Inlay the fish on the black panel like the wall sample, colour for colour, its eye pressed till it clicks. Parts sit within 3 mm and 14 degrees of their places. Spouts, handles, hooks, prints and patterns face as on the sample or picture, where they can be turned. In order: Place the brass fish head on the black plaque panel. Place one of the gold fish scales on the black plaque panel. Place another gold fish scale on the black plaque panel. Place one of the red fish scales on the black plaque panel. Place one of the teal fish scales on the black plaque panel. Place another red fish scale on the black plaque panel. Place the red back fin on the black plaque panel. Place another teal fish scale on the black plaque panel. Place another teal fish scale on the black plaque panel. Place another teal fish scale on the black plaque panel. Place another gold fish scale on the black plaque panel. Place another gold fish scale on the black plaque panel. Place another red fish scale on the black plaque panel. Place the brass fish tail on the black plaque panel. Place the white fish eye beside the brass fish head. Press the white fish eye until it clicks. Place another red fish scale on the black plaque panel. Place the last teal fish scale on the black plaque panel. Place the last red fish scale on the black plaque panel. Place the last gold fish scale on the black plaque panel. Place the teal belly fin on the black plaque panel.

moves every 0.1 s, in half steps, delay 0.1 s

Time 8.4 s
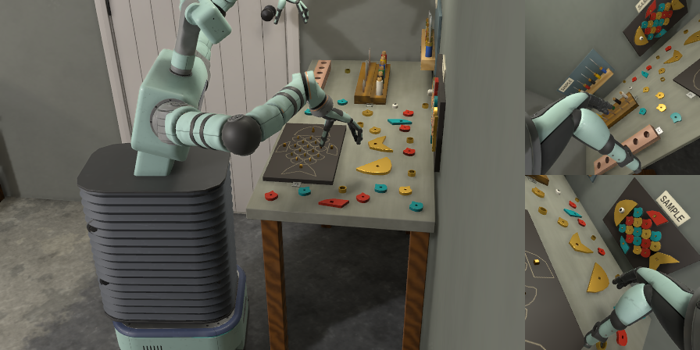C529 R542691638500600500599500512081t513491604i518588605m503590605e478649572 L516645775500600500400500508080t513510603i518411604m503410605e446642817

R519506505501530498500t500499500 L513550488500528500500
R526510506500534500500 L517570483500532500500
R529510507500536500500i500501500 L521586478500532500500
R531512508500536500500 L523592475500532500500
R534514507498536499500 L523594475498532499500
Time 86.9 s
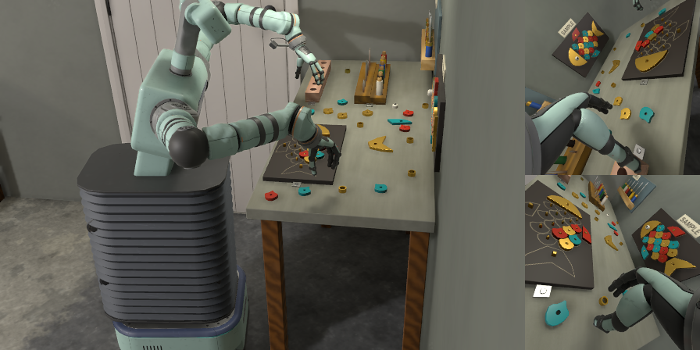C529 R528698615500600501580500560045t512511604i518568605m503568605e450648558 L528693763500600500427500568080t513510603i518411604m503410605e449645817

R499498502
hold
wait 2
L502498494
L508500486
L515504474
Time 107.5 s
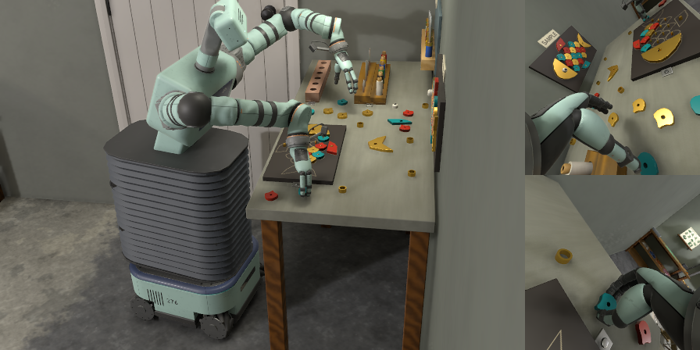C529 R517715618500600500502500400028t513520604i518559605m503560605e447652618 L559698755500600500454500589080t513510603i518411604m503410605e515661841

R498500499
R497494501
R497486501
R498474499
R499466504
R497462512500498500500
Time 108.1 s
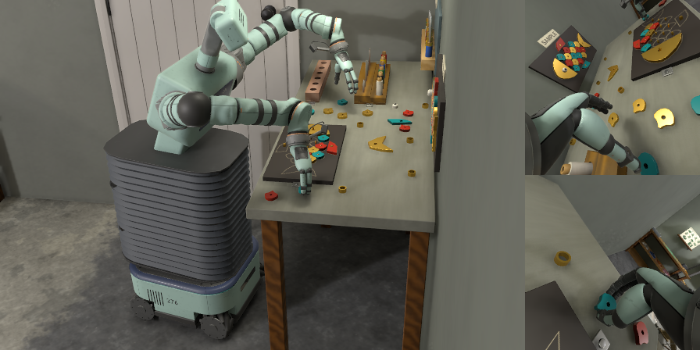C529 R517713618500600501502501400027t513520604i517559605m504560605e447651618 L559698755500600500454500589080t513510603i518411604m503410605e515661841

R497462525500494500500
R497462546500490500500
R497464568500486500500
R497476585500480500500
R498490594500476500500
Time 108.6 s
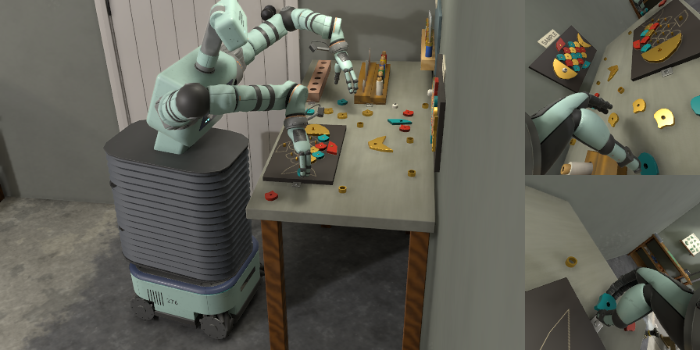C529 R517704628500600500510500400027t513520604i517559605m504560605e447646621 L559698755500600500454500589080t513510603i518411604m503410605e515661841

R499496596500476500500
R499498596500476500500
R496498597502474501500
R495498595502474501500
R496506587502478501500
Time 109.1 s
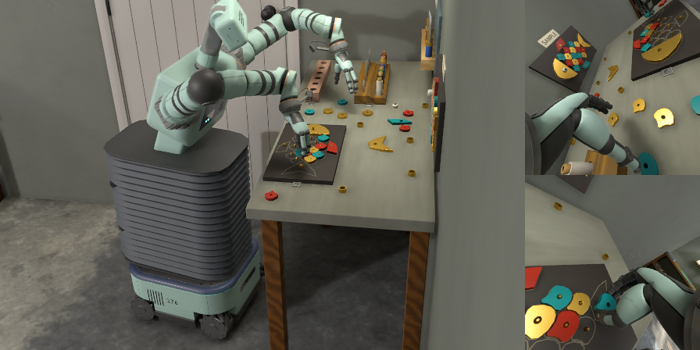C529 R517703655500600500533500405027t513519604i517559605m504560605e455640628 L559698755500600500454500589080t513510603i518411604m503410605e515661841

R496514576502484501500e546502531
R498516553502490501500
R496514531502494501500
R497506514501496498500
hold
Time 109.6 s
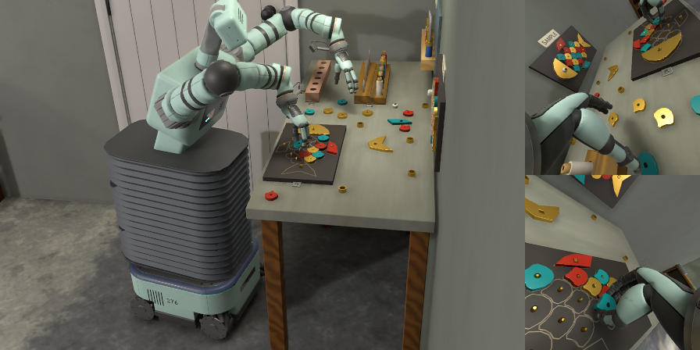C529 R516707672500600500545500411027t513520604i517558605m504560605e465638636 L559698755500600500454500589080t513510603i518411604m503410605e515660841

hold
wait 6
R496498499
hold
hold
hold
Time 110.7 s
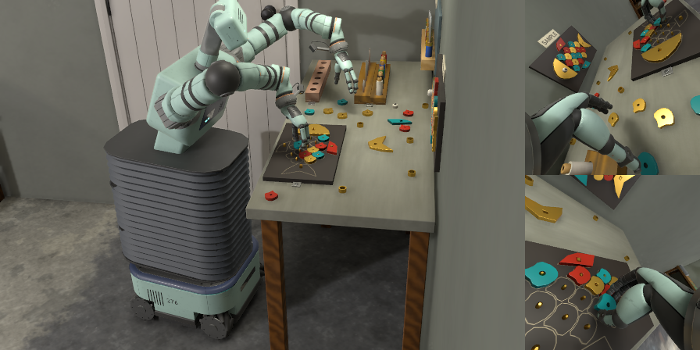C529 R516707673500600500546500411027t513520604i517558605m504560605e465638636 L559698755500600500454500589080t513510603i518411604m503410605e515660841

R498500499500490500500 L505490504
R498506499500480500500 L513484510
R498506499500486500500 L527476519
R498506499 L538470528e501490492
L545464533e502486490
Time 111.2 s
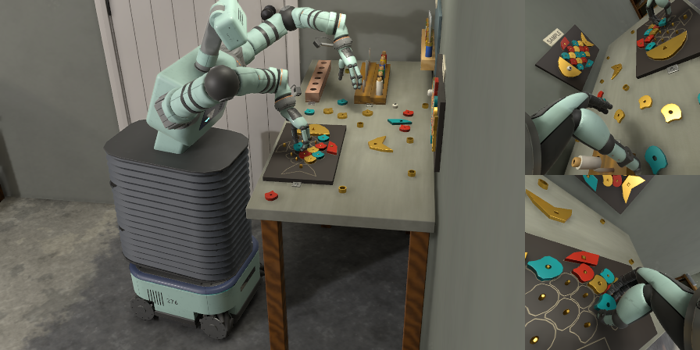C529 R516709672500600500554500416027t513520604i517558605m504560605e464641633 L563695758500600500454500589080t513510603i518411604m503410605e515660841

R498500499t500507499i501497499m500497499 L546458531e506486485
Rt500502500i500499500m500499500 L532452521e507484481
Rt500499500i500501500m500501500 L516448513e504484484
R498492499t500499500i499501500m500501500 L504464506
R497486501500498500500t500498500i500502500m500502500 L500486500
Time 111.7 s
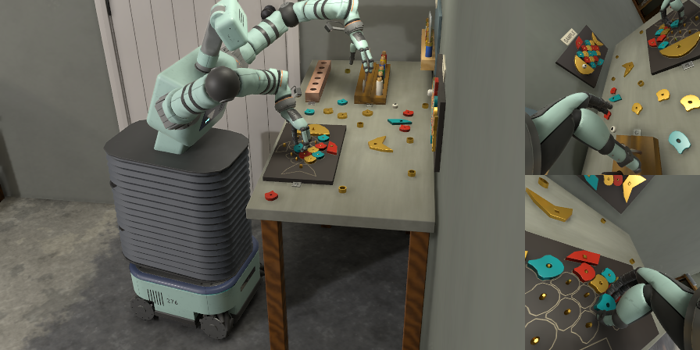C529 R516709672500600500554500416030t513518605i518559605m504561605e464641633 L573683765500600500454500589080t513510603i518411604m503410605e515656839

R498478510500496500500t500498500i500504500m500503500 L498496499
R501472524500494500500i500503500m500502500
R503474546500488500500t500496500i500505500m500504500
R506480567500482500500
R510490584502476501500m500502500
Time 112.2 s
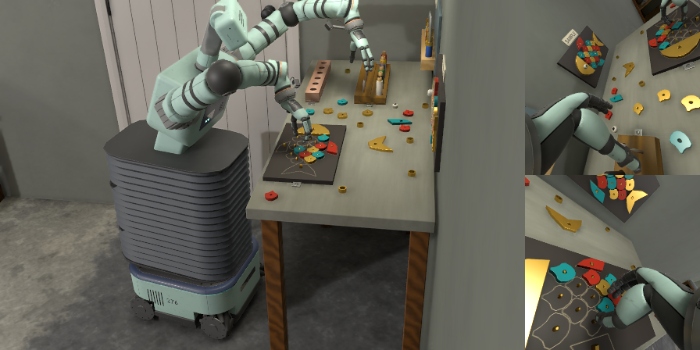C529 R517704680500600500560500420037t513515605i518564605m504565605e465638637 L573683765500600500454500589080t513510603i518411604m503410605e515655838

R513496593502470501500
R511496597501468498500e549512550
R511496597501468498500
R511498597502468501500
R513500598502468501500
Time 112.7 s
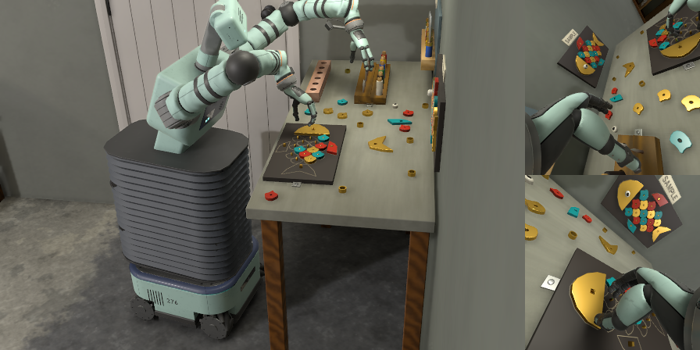C529 R521703706499600499580500440040t513513605i518566605m504566605e477638651 L573683765500600500454500589080t513510603i518411604m503410605e515655838

R513498598503466499500
R512498599503466499500e539532554
R511498597503468499500e538538556
R512500595503468499500
R509512585501472498500
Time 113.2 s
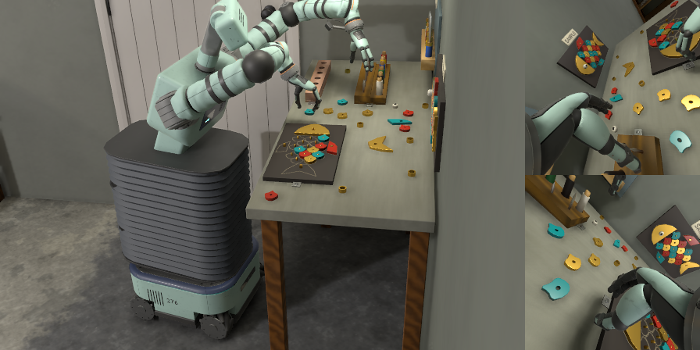C529 R526704736499600500595501470040t513513605i518566605m504566605e489645671 L573683765500600500454500589080t513510603i518411604m503410605e515655838

R507528574501478498500
R505528552503486499500
R503518531503492499500
R501508513
hold
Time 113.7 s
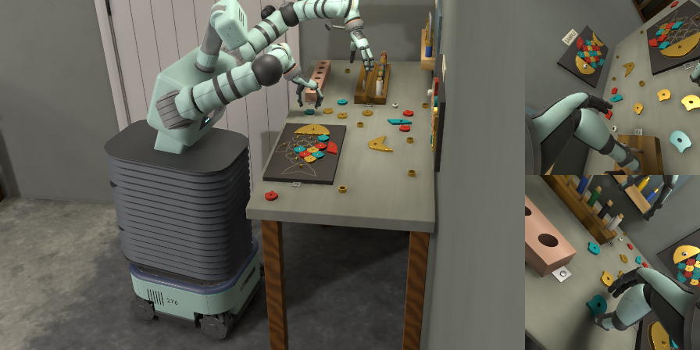C529 R528710749499600500598501482040t513513605i518566605m504566605e493651681 L573683765500600500454500589080t513510603i518411604m503410605e515655838

hold
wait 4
R496496499 L497496497
hold
hold
hold
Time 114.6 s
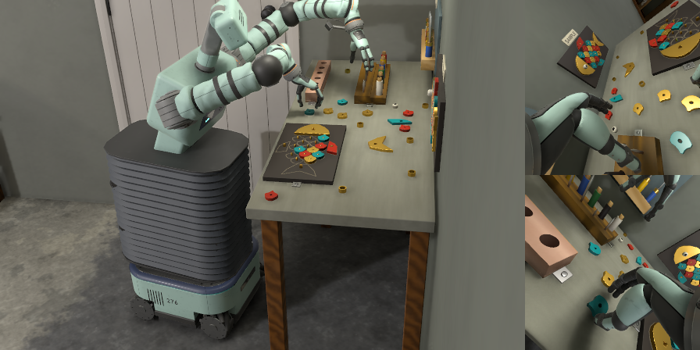C529 R528710749499600500598501482040t513513605i518566605m504566605e493651680 L573683765500600500454500589080t513510603i518411604m503410605e515655838

R499504497
R499514497
R499518497 L496496499
R496518499t500504500i500497500m500497500
R496516499t500506500i500495500m500495500
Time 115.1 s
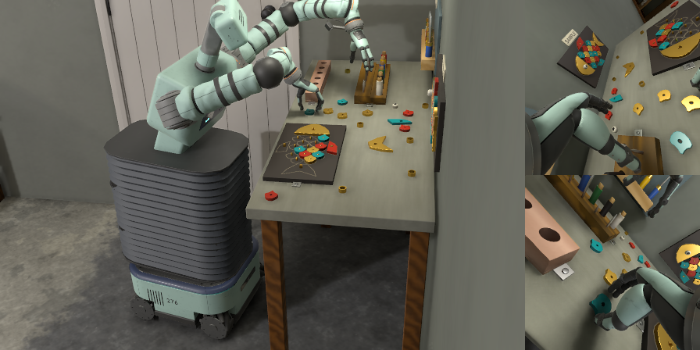C529 R528713749499600500598501482040t513513605i518566605m504566605e494653680 L573683764500600500454500589080t513510603i518411604m503410605e515655838

R498512499i500495500m500495500
Rt500505500i500495500m500495500
Rt500502500i500499500m500499500
Rt500506498i500496499m500499499
Rt501510498i500494499m500498499
Rt501509498
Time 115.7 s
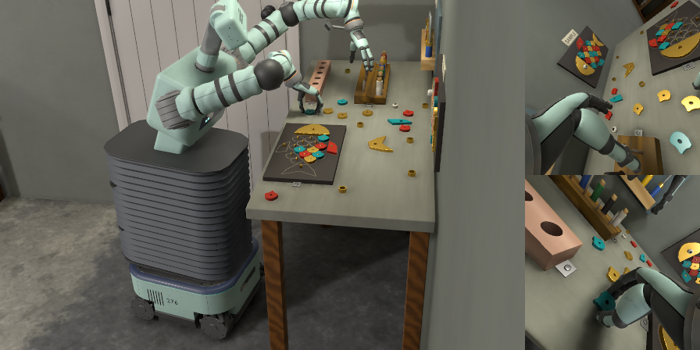C529 R528715749500600500598500482031t513518605i518562605m503561605e494655680 L573683764500600500454500589080t513510603i518411604m503410605e515655838

Rt501509498m500497499
hold
R496500500500500500500
R496494500t500508499
R496486499i500493499m500496500
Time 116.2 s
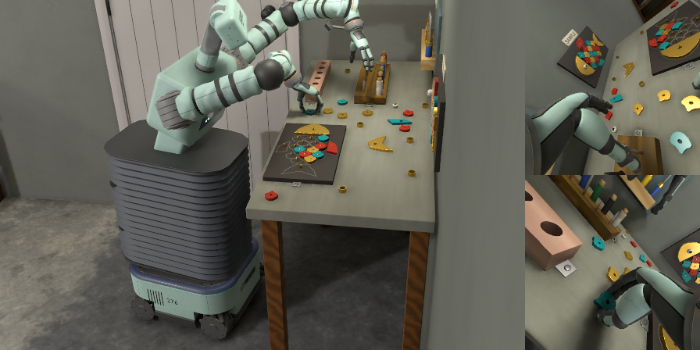C529 R528715749500600500598500482029t513520604i518561605m503561605e494655681 L573683764500600500454500589080t513510603i518411604m503410605e515655838

R498474499t500506499i500495499
R497466497t500505499i500497499
R494462489500502500500m500497499
R492460476500506500500t500506499i500497499e492484477
R488462454500512500500t501508499i500496500
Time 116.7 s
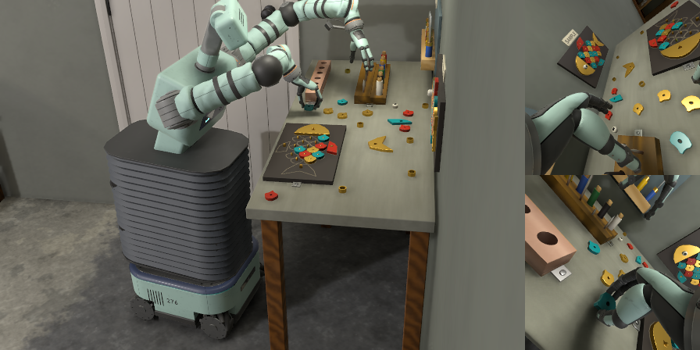C529 R528709748500600500598500481028t513519604i518560605m503560606e493650679 L573683765500600500454500589080t513510603i518411604m503410605e515655838

R483464433500518500500t501509498i499495499
R479476417500524500500
R475490404498528499500t500509498i499494499m501495499
R475496400497532501500i500494499
R476496398499534502500e468484440
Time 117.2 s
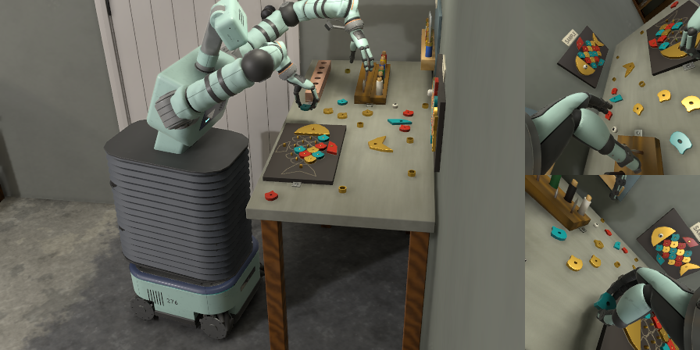C529 R523703729501600501593500463027t513520604i517559605m503561605e486642666 L573683764500600500454500589080t513510603i518411604m503410605e515655838

R476496398499534502500e465490435
R475500400497532501500
R477506411498526499500
R480512425500520500500
R485516445499516502500
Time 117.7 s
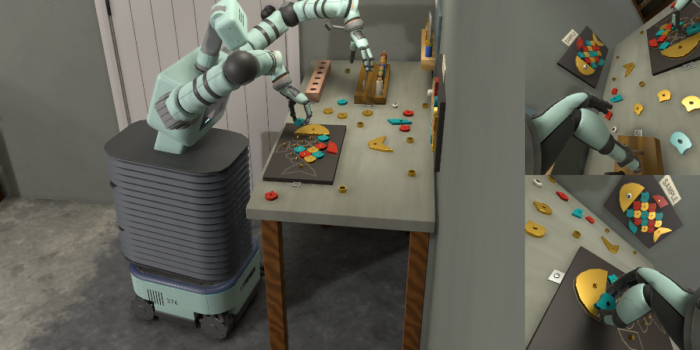C529 R517703702501600501579500438027t513520604i518559605m504560606e475637649 L573683764500600500454500589080t513510603i518411604m503410605e515655838

R490514466497510501500
R495508485
R497500497
hold
hold
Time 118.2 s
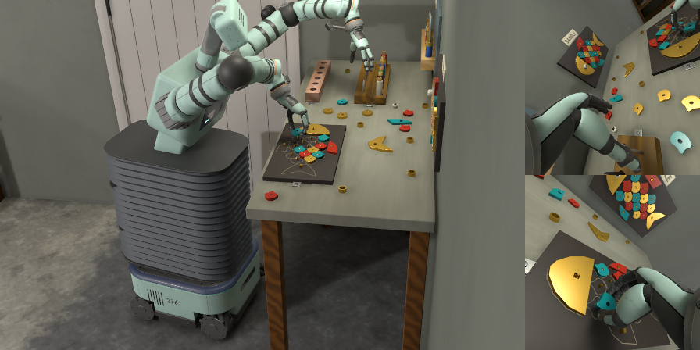C529 R516707694500600500574500432027t513520604i518559605m504560606e473638644 L573683765500600500454500589080t513510603i518411604m503410605e515655838

hold
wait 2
R498500499500512500500
R498502499500522500500
R500502500500524500500
R500504500500524500500
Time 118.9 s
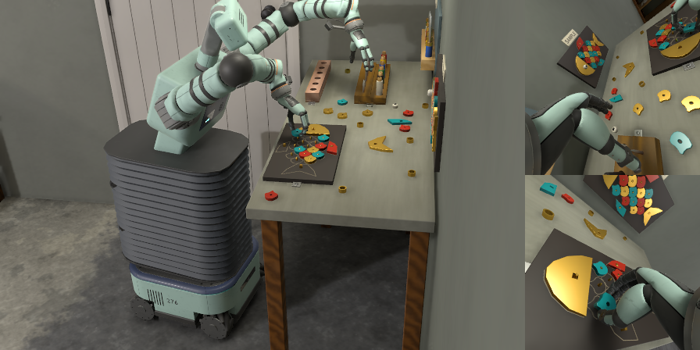C529 R516708694500600500566500425027t513520604i518559605m504560606e474636649 L573683764500600500454500589080t513510603i518411604m503410605e515655838

R498506499
R498506499501504498500t502509498m500495498
R498504499
R496500499500500500500t501507499i500496499m500496499
R496498499t499502500i500499500m500499500e507512494
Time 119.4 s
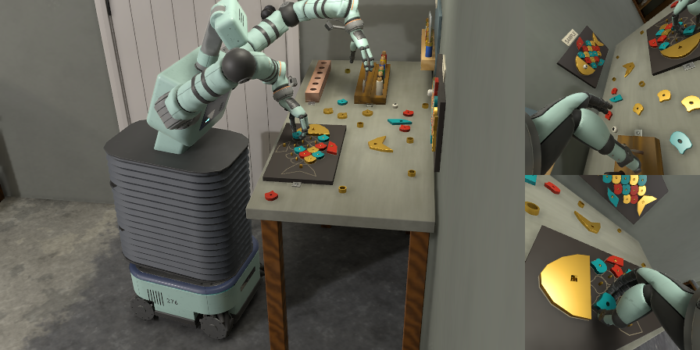C529 R516710694500600500559500419027t514520604i518559605m504560605e475636651 L573683764500600500454500589080t513510603i518411604m503410605e515655838

R498498499t499500500i500501500m500501500
Rt499499500i500502500m500502500
Rt500499500i500502500m500502500
Rt500496500i500504500m500504500
Rm500503500
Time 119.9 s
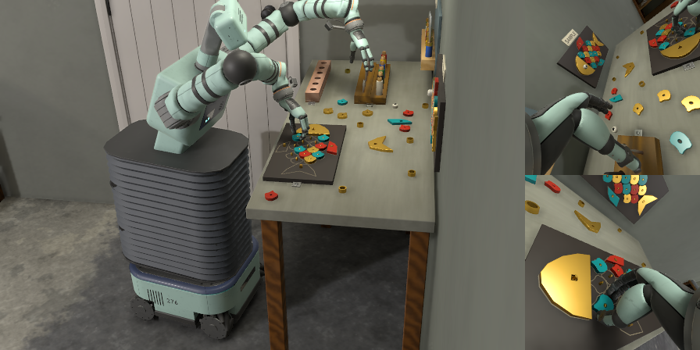C529 R516710694500600500559500420031t513518605i518561605m504562605e475637650 L573683764500600500454500589080t513510603i518411604m503410605e515655838

hold
Rt500498500
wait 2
R498492499
R497484501
R500476506500496500500
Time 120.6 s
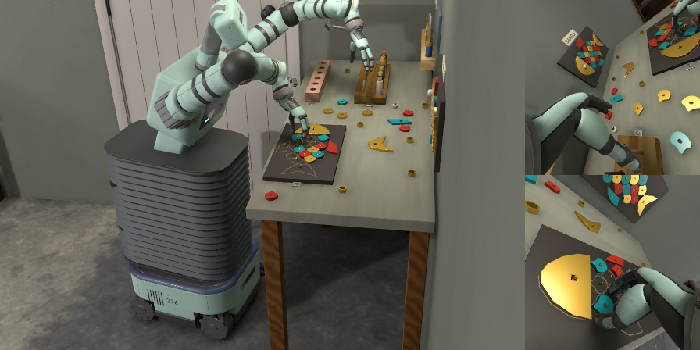C529 R516710694500600500559500420038t513514605i518564605m504565605e475636650 L573683764500600500454500589080t513510603i518411604m503410605e515655838

R505472515500488500500t500499500i500501500
R515474532500478500500
R523478550500470500500
R531488568501464498500
R539494582501462498500e543536532
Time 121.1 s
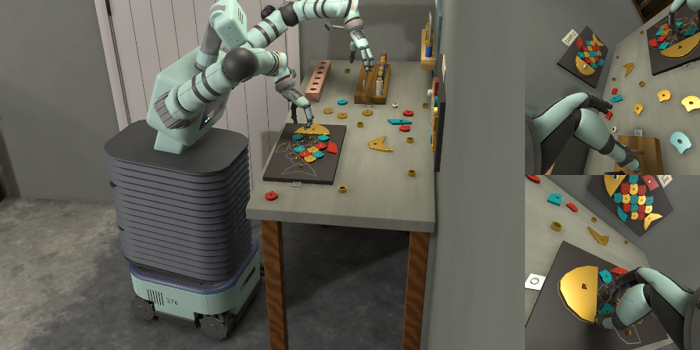C529 R520704701499600500571500430039t513514605i518565605m504565605e476636653 L573683764500600500454500589080t513510603i518411604m503410605e515655838

R543498588501462498500e547544538
R543498588503462499500e546548542
R543498588503462499500e541548542
R541498587503462499500e540552546
R543500588501462498500e536556546
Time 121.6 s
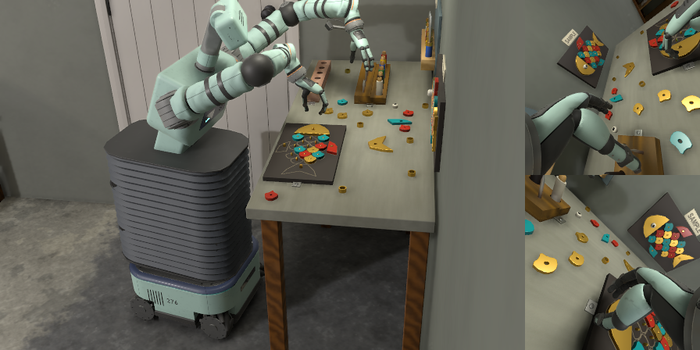C529 R533703728499600500593501462039t513513605i518565605m504565605e490648667 L573683764500600500454500589080t513510603i518411604m503410605e515655838

R542502585501462498500
R535516574503462499500
R527528558503464497500
R516526536503474497500
R509518521503484499500
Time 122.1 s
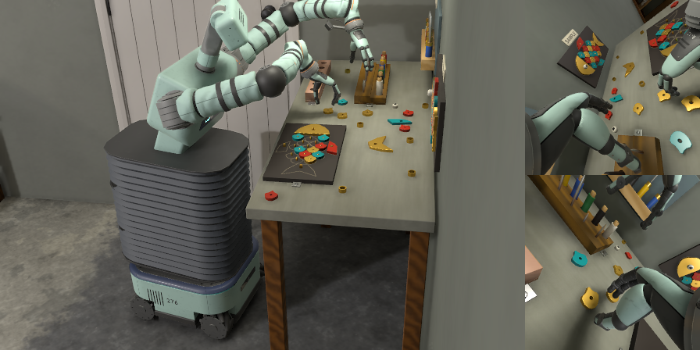C529 R543707746499600499600501493039t513513605i518565605m504565605e495659677 L573683765500600500454500589080t513510603i518411604m503410605e515655838

R503506510501492498500
hold
hold
hold
R498498499
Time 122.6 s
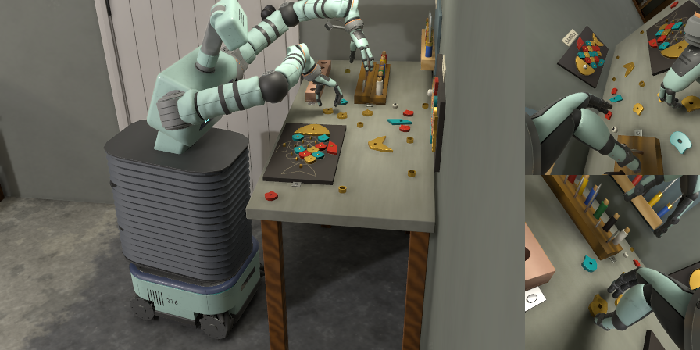C529 R544710749500600500600500501039t513513605i518565605m504565605e497663678 L573683764500600500454500589080t513510603i518411604m503410605e515655838

hold
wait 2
R496504499
R496512499500502500500
R496518499
R496518499t500503500i500497500m500497500
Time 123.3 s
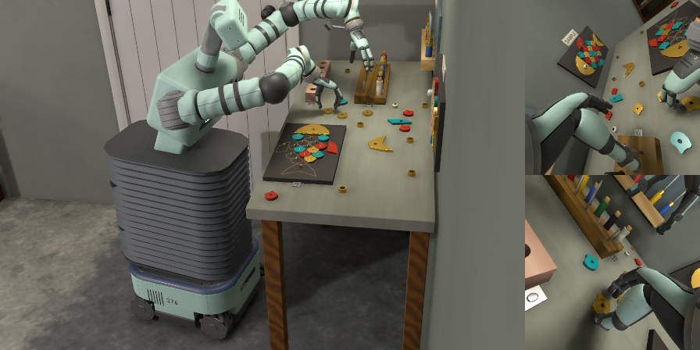C529 R544712749500600500600500500039t513513605i518565605m504565605e497664678 L573683764500600500454500589080t513510603i518411604m503410605e515655838

R498516499t500506500i500495500m500495500
R498510499m500495500
R496504499t500505500i500495500m500495500
Rt500502500i500499500m500499500
Rt500506499i500498499m500497499
